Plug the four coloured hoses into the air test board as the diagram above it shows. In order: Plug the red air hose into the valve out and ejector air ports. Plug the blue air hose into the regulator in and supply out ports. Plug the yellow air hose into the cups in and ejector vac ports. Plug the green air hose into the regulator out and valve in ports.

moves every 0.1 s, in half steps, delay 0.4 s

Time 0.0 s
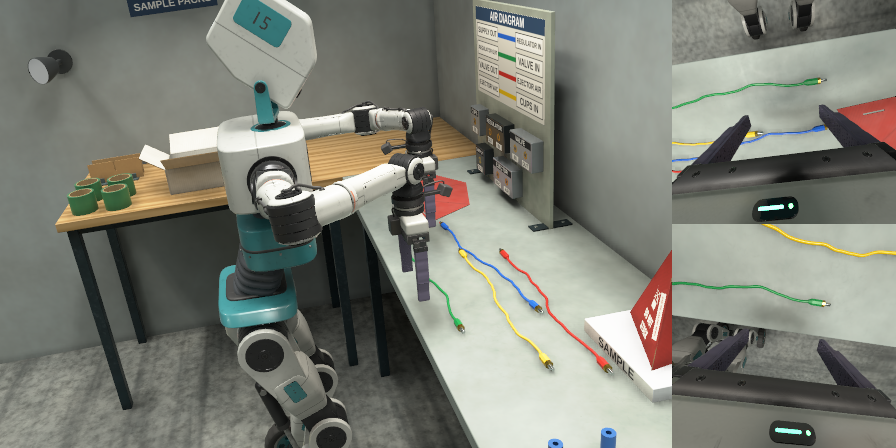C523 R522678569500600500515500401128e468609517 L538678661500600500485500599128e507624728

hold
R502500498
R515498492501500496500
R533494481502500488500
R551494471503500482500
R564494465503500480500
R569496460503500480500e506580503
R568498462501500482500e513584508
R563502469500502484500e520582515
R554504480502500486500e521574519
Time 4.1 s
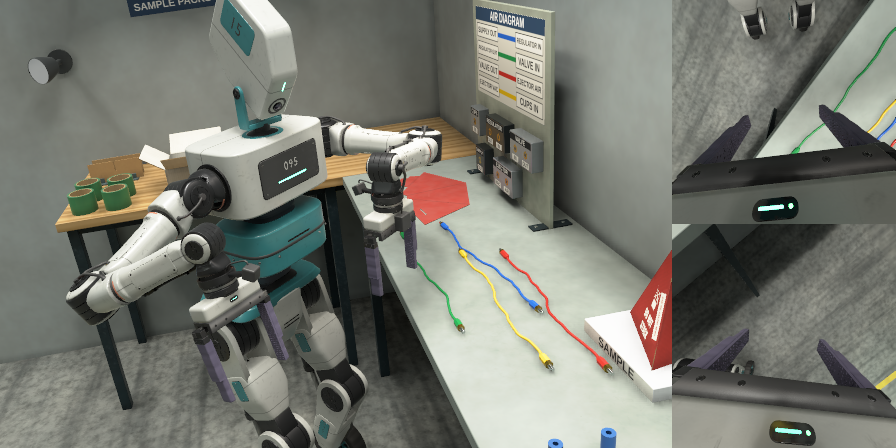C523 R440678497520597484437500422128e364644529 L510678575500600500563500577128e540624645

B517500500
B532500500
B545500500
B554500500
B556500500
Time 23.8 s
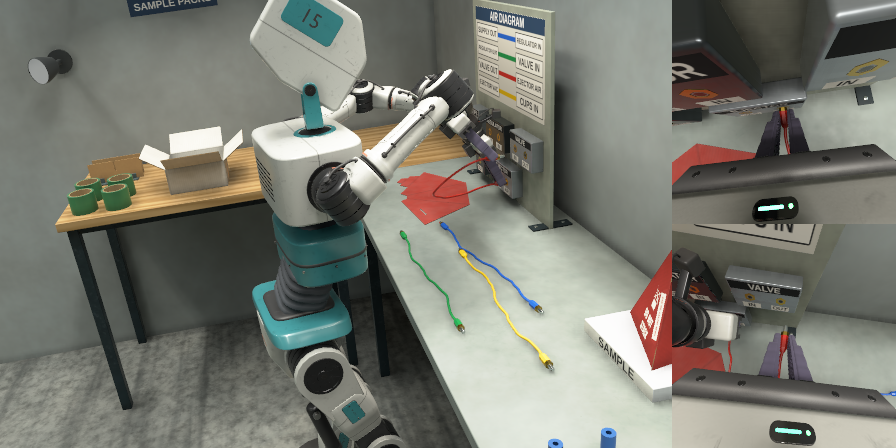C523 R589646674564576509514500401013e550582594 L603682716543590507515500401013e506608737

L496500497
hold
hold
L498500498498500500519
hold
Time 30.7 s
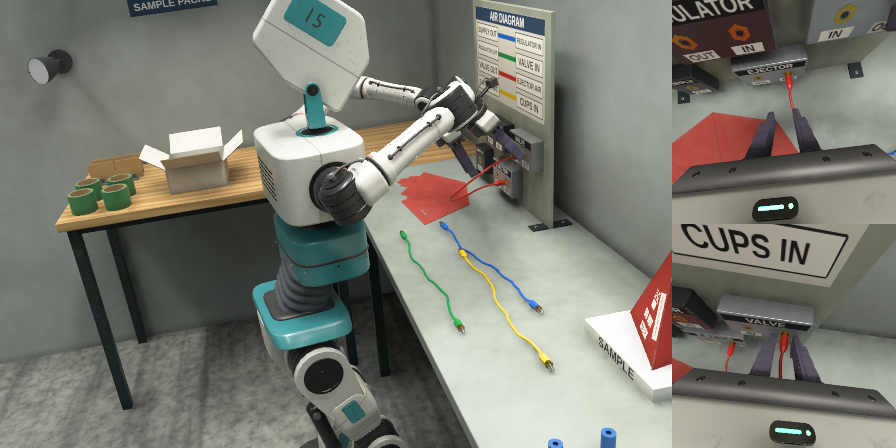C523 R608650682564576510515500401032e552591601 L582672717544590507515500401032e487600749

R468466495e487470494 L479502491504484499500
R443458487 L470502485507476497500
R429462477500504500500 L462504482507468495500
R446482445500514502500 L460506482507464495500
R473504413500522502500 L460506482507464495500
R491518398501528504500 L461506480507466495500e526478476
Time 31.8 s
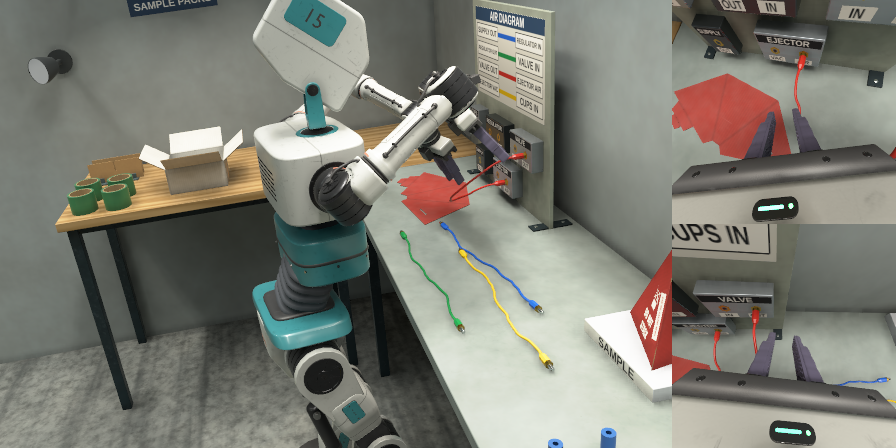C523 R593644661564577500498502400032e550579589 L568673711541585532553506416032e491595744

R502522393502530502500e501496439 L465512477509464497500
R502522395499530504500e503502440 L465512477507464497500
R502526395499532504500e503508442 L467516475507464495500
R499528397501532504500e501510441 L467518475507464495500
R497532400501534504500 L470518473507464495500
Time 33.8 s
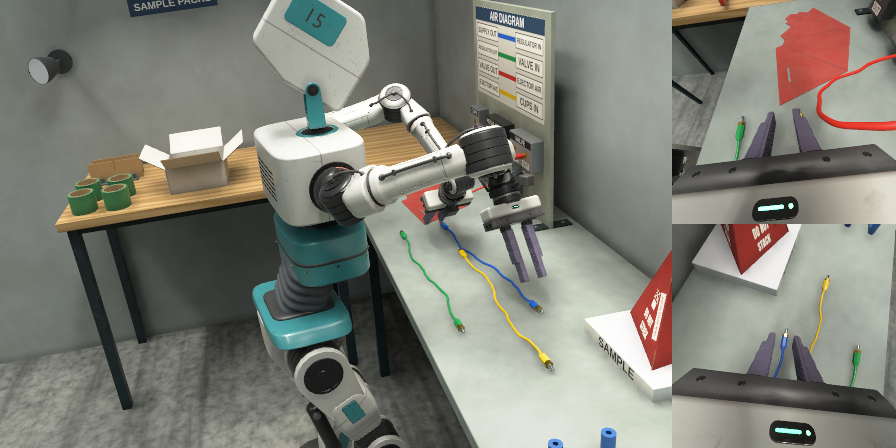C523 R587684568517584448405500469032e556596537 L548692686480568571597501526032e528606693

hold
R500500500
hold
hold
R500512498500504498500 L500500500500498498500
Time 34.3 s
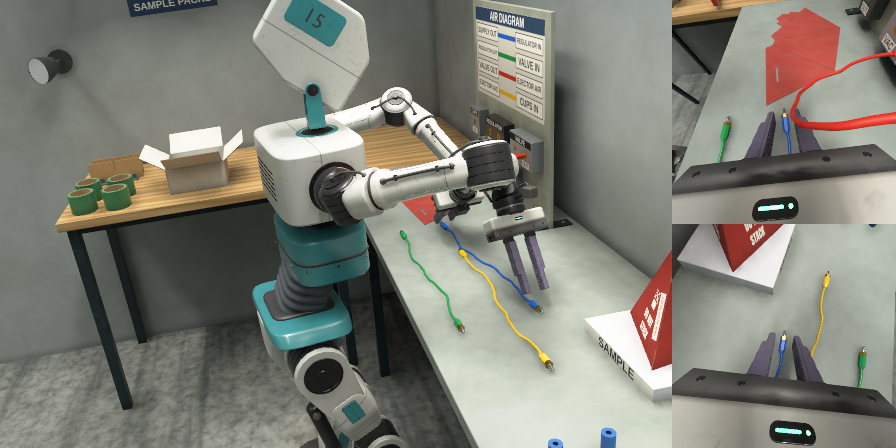C523 R587689566516584448404500470032e557602535 L554692687481568571597500525032e528608691

R500526498500506498500 L498502500500496498500
R500534500500504500500 L498510500500496500500
R500534500500502500500 L500520500
R500530500 L500524500500498500500
R500522500 L500520500
R498512500 L500512500
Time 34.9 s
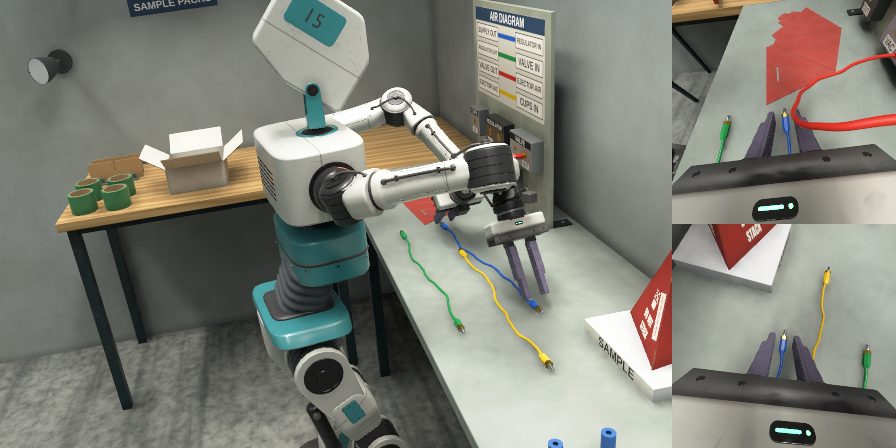C523 R587692565515584447404500473032e558603535 L554693687481568571596500527032e528608691

hold
R500500500
hold
R500500500500500500468 L500500500500500500468
R500500500
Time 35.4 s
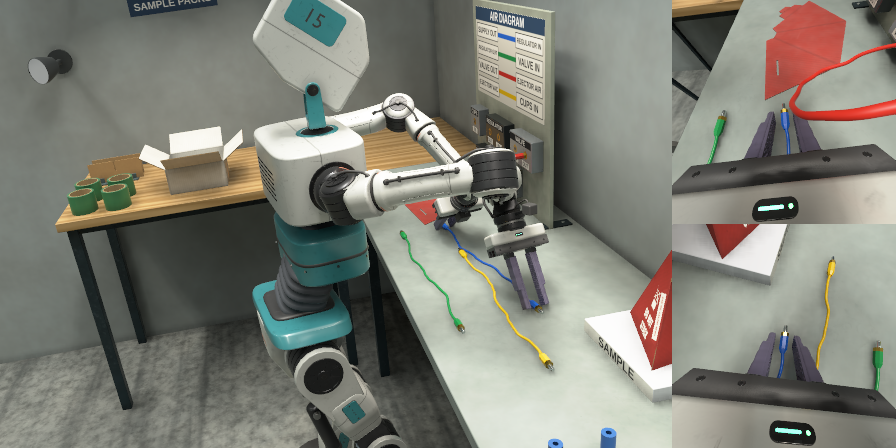C523 R587698565515584447404500474032e559606537 L554698687480568570596500528032e529612690

hold
hold
hold
hold
hold
hold
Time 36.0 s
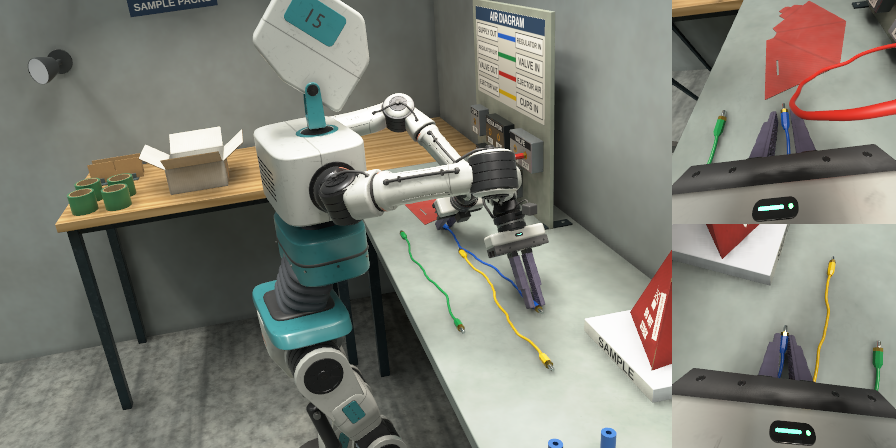C523 R587698565515584447404500474013e559607537 L554697687480568570596500528015e529612690

R488484498 L488484498
R472468496 L472468496
R456460495 L456460493
R450456496 L451456493500500500500e487454516
R466442511502498498500 L467450503500504502500
R485430530507492497500 L489448517501510504500
R498430554511484494500e489460506 L504462539503520505500
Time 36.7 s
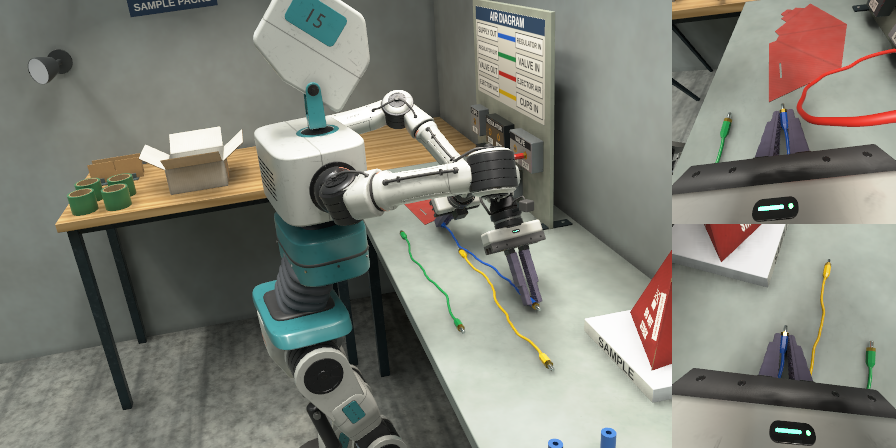C523 R584695565515584448404501473013e558605535 L551694686480568570596499528013e528609692

R505436576516478490500e493460517 L511480558503530505500
R507438586518474489500e495466517 L512490567503534505500
R507440588520472489500e494470515 L514490567503534505500
R507440586520474487500e494472515 L514490565503534505500
R507440586520474487500e492472511 L514490565505536507500
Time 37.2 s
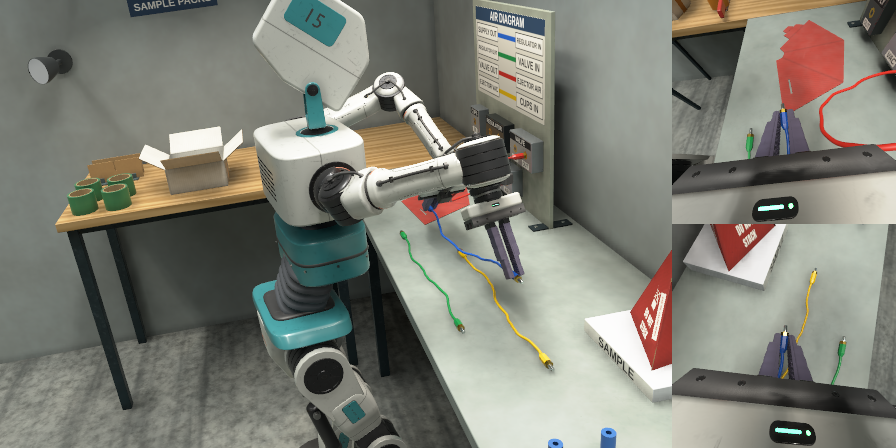C523 R577679571521586453406506467013e554597532 L545682690486567572598501519013e524597698

R507444590520472487500 L514490565505536507500
R506446592520474487500 L514490565503534505500
R508452594520474489500 L517492563503532505500
R508458596520474489500 L517494561503532505500e455492560
R507464600518476489500 L520496558503532505500e450512573
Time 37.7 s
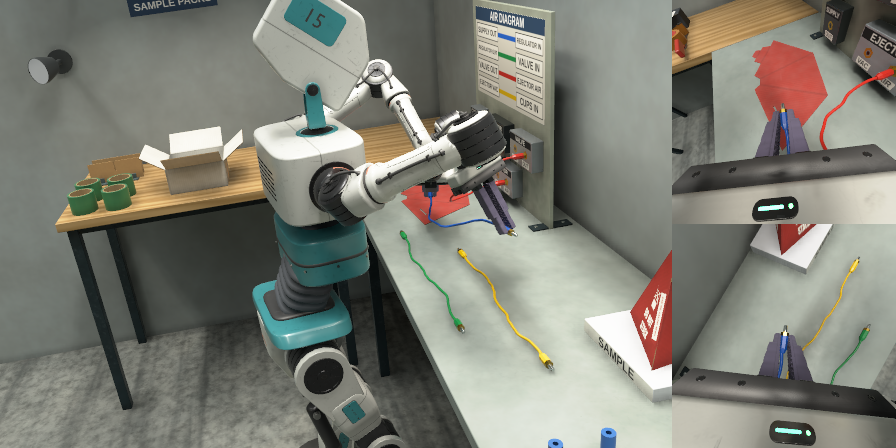C523 R579661595541588477419524447013e552588536 L548679708507565576599506485013e517590711

R505470604518476487500 L522496556503532505500e445526581
R504478606518476489500 L522498554503530505500e442530574
R506484604518476489500 L523498550503528505500e439528568
R506488604518476489500 L523500546504528503500e438528559
R504492606518478489500 L524502544504528503500e437530555
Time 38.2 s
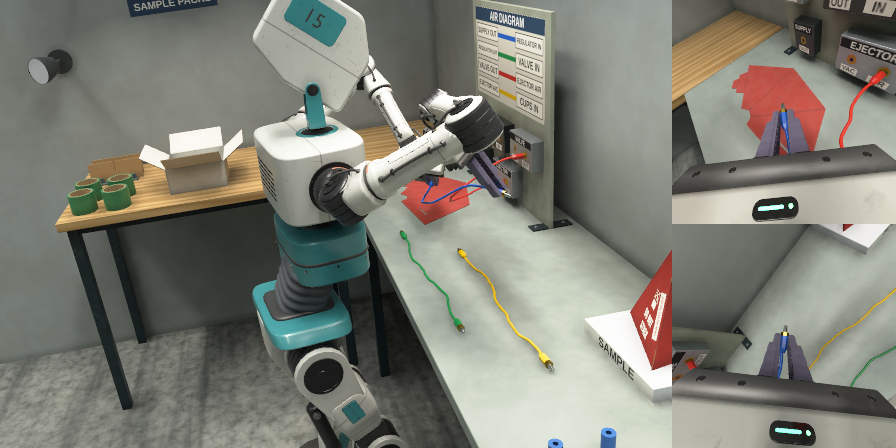C523 R580649621553585504437543435013e553584544 L553677725528563572589511455013e505588728

R504496608518478491500 L524502544503528505500e436532549
R506496608518478491500 L526500544503528505500e433532544
R506498606516478488500 L526500542502530502500e432536538
R504496606516478488500 L526500542502528502500e432536534
R504496606518478491500 L526502544503528505500e435536529
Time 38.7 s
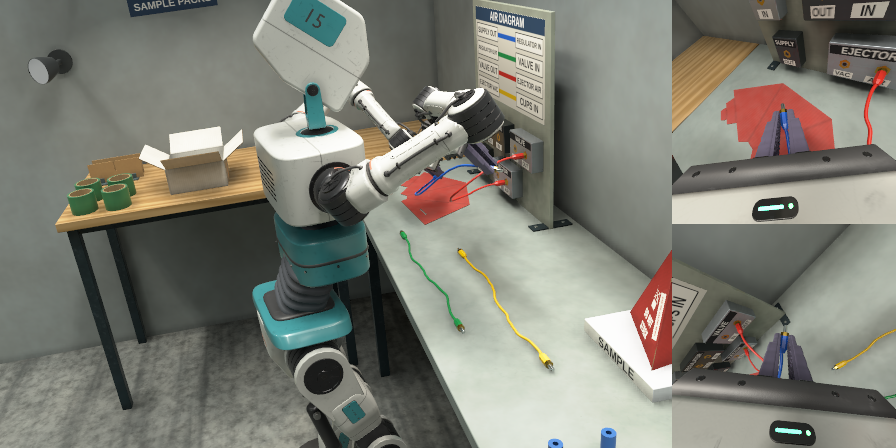C523 R582644651558576530457559432013e556584558 L560677739545563564572516433013e488596746

R506498606518478491500 L526502544503528505500e442534522
R506496606518478489500 L526502544503528505500e445530518
R504496606518478489500 L524502544503528505500e456526512
R504498606516478488500 L524502542501528504500e462524508
R506498606516478488500 L526500542502528502500e471522506
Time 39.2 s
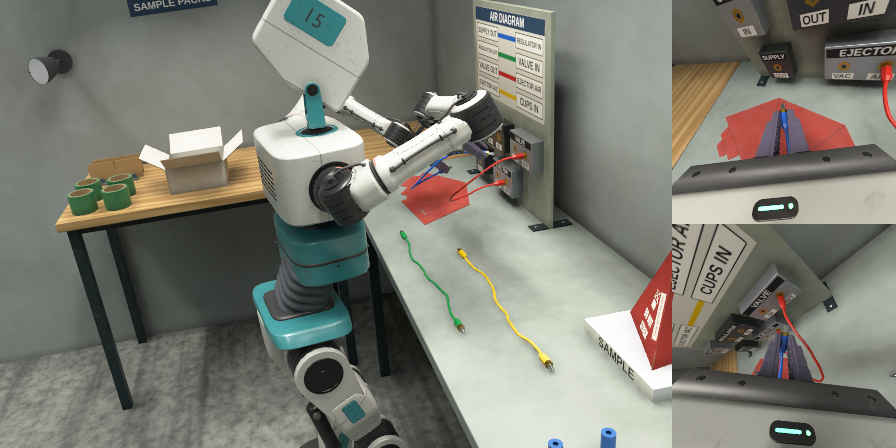C523 R583643681556564552478573435013e560589573 L567677751558564551551521417013e470606756

R508500604516480490500 L530502543504526503500e485520504
R514506597515482492500 L534504542504524503500e498510502
R528518571509488493500 L540508530502516502500e518502499
R538530540505494497500 L544510519502508500500e537498496
R533528519 L535510509
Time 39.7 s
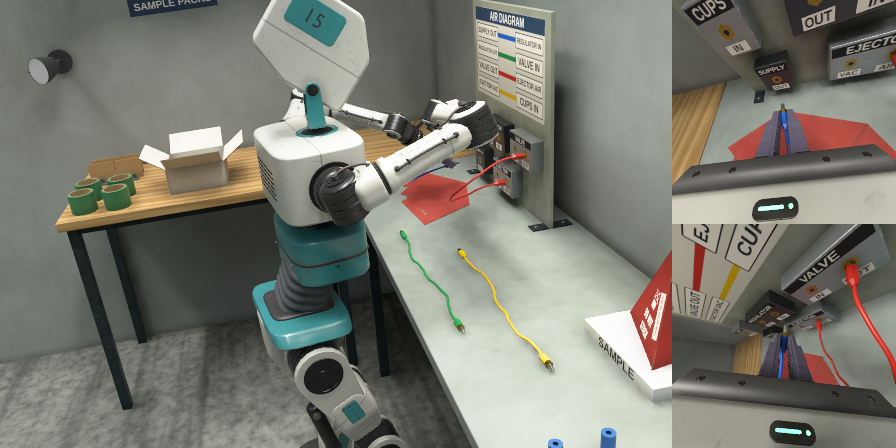C523 R584642711549549572498583444013e561598588 L574678763567565536527524407013e459613759

R523520508 L521506505
R512510504 L510504501
R506504501 L504502501
R502502500
hold
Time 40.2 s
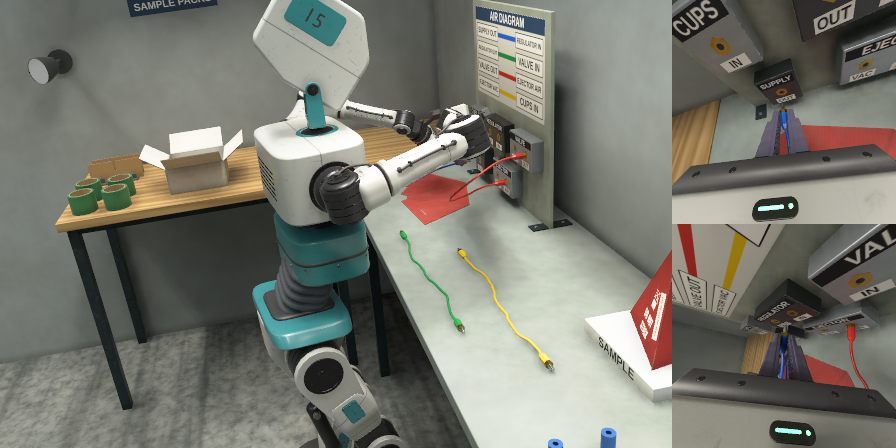C523 R590647728543542580507587451013e559608600 L584680771570566528514526404013e465614759

hold
hold
L516498502
L530498504
L532500503
L526500504
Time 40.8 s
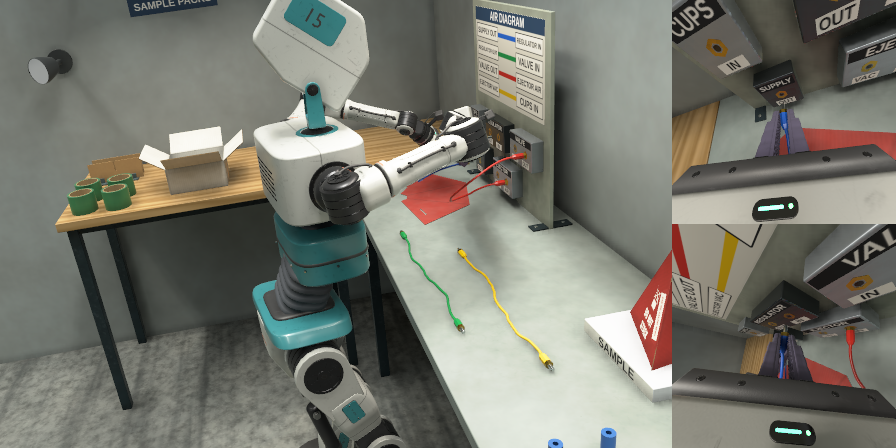C523 R592649728543542580507587451013e559609600 L586681771570565528514526404013e467614758

L520500503
L518500503
hold
L512500504500500498500
hold
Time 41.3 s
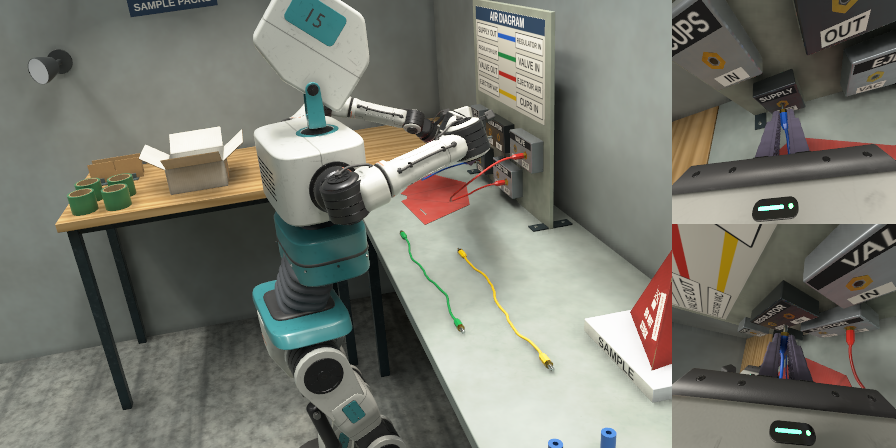C523 R592649728543542580507587451013e559609600 L592680772570566528514526404013e473614757

hold
hold
L518498503501500496500
L530498504
L540496506501502494500
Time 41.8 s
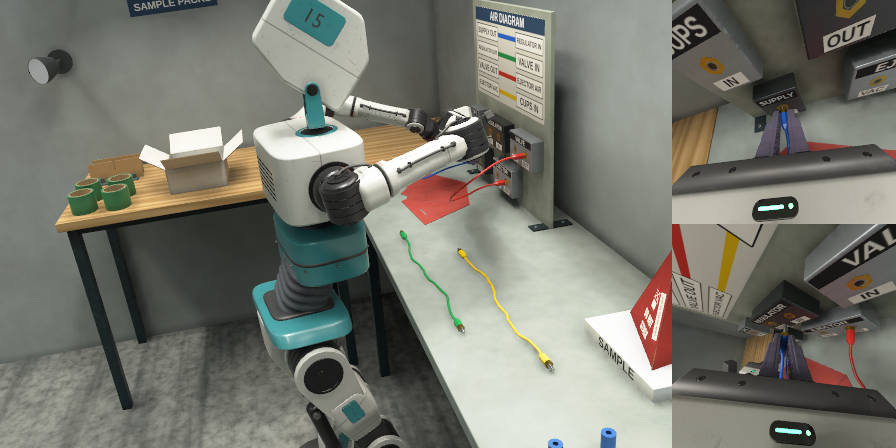C523 R592649728543542580507587451013e559609600 L594681772570566528514526404013e475614756

L545496507503502492500
R508506501 L544496505503502490500
L536496503
L518498501501502494500
L498498498500500498500
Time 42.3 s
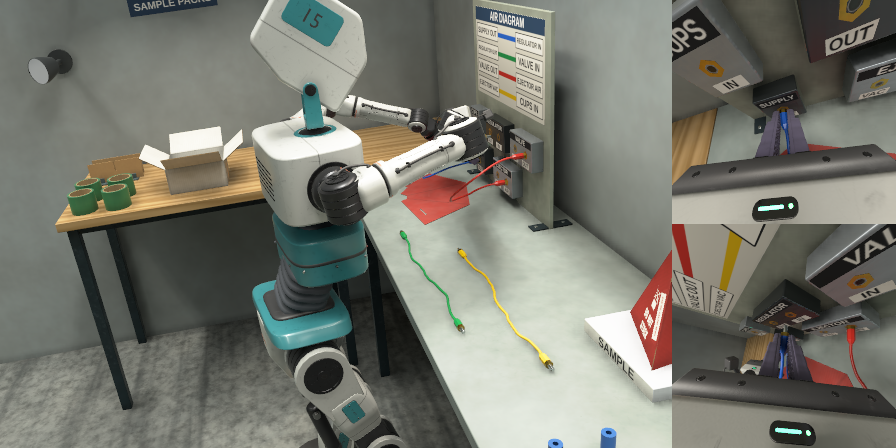C523 R591648728544541580507587451013e559609600 L595681773570566528514525404013e477614755

L496500497500500500500
R498498500 L496500497
hold
hold
R498498502 L496500497500500500519
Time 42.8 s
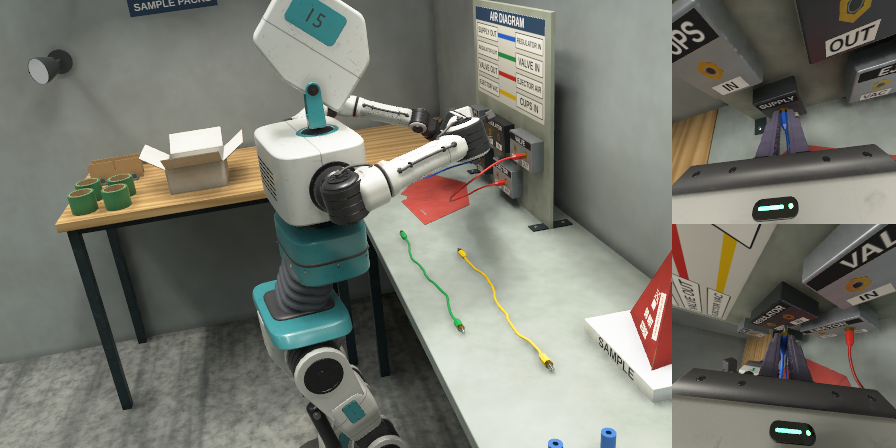C523 R593649728543542580507587451013e559609600 L595681773569566529515526405013e477614756

R498498500
hold
hold
hold
hold
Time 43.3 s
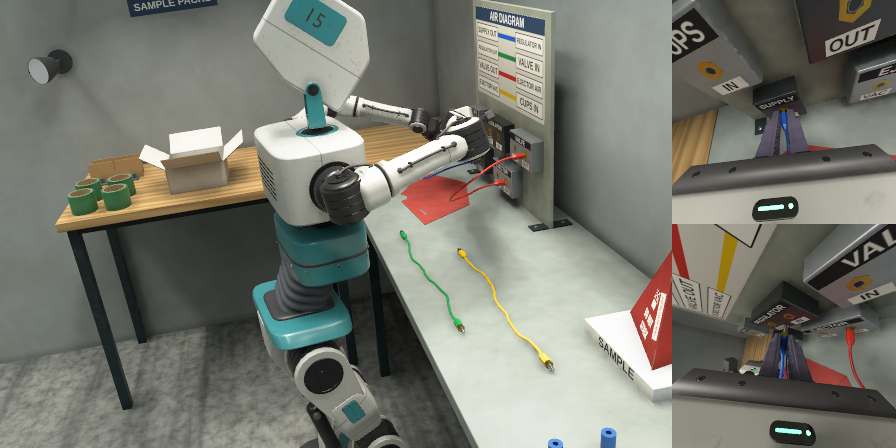C523 R592649729543542580507587451013e559609600 L595681773570566529515526405013e477614756

L500500500
hold
hold
L487488494
L471474490
R500500500 L452466485
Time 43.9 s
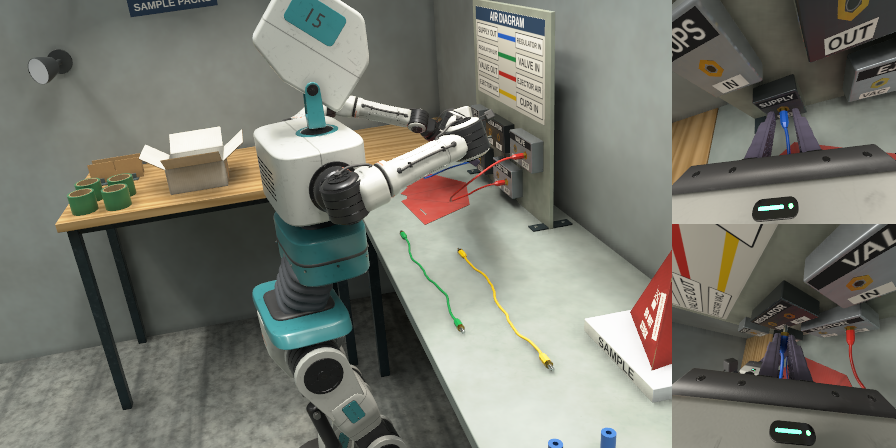C523 R592649728543542580507587451013e559609600 L595681772569566529515526405032e476614756

L440468483
L444474483e440494509
L453482487
L469490491
L481494495
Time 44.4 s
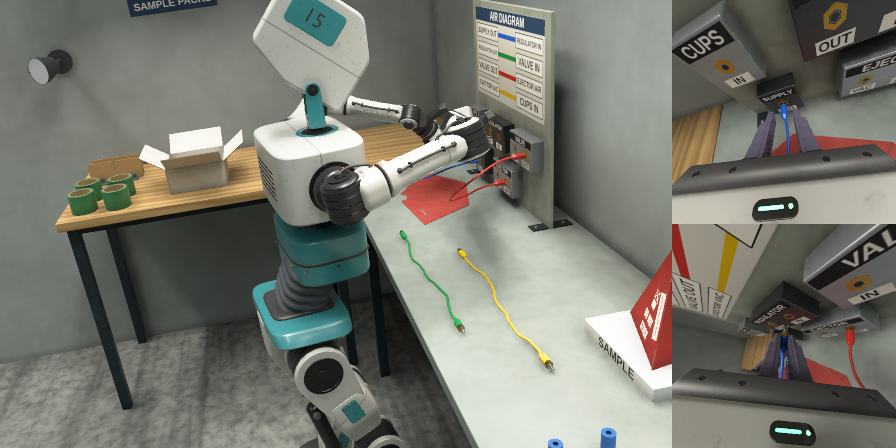C523 R592649728543542580507587451013e559609600 L587675770570566529515526405032e469613758

L490496499
L496498499
L498500500
hold
hold
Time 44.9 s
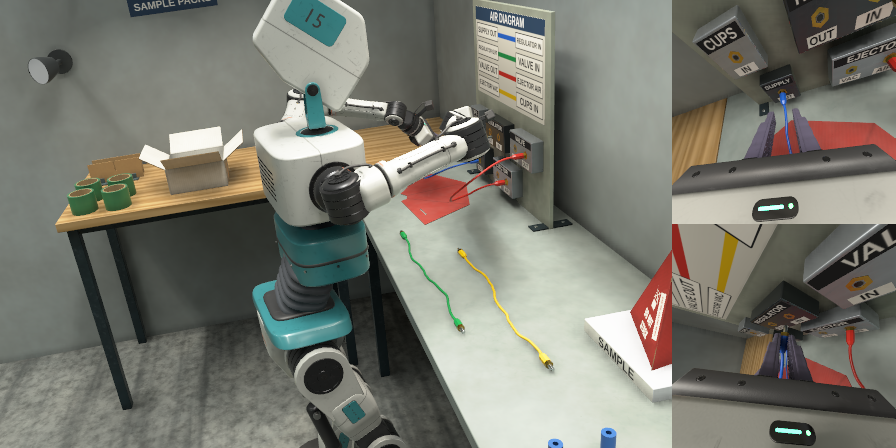C523 R592649728543542580507587451013e559609600 L577671767570566529515526405032e457613759

R514504502
R528508504
R528508504
R522504503500500498500
R520500503
R518498503
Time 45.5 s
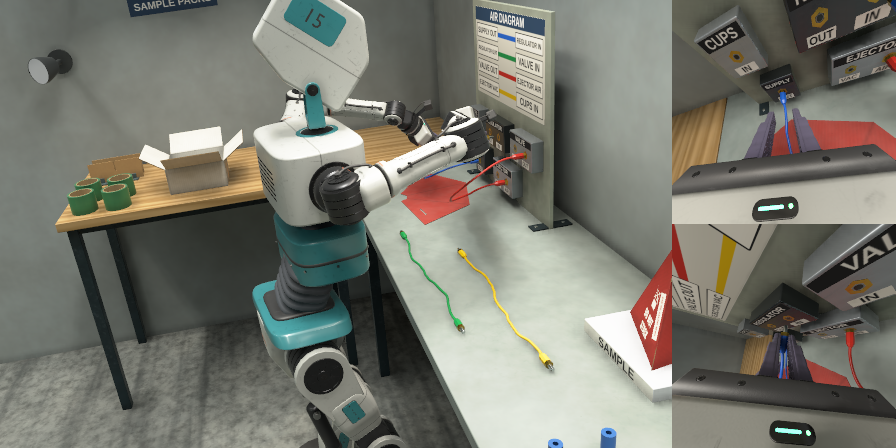C523 R594649729543542580507587451013e559609601 L577671767570566529515526405032e457613759

R514498500500502500500
hold
hold
R524498502500504498500
R536498503501506496500
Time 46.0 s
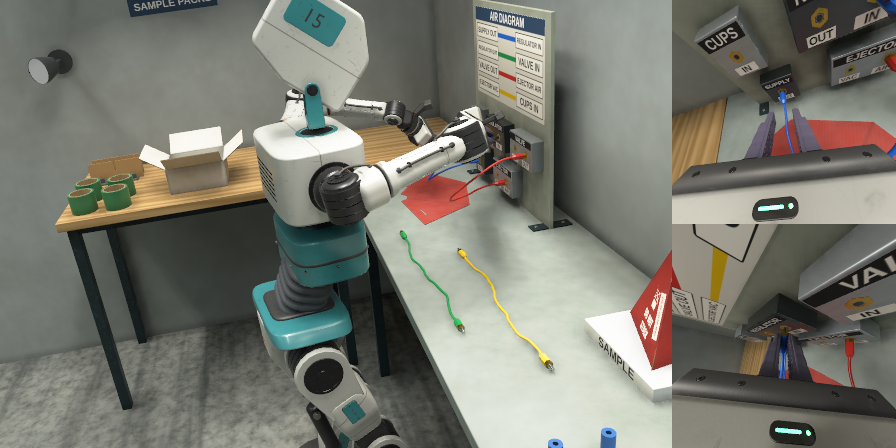C523 R599650730543542580508587451013e558610602 L576671767570566529515526405032e457613759

R540498504
R548498503501506494500
hold
R536498501503506496500
R516498500502504498500e498494500
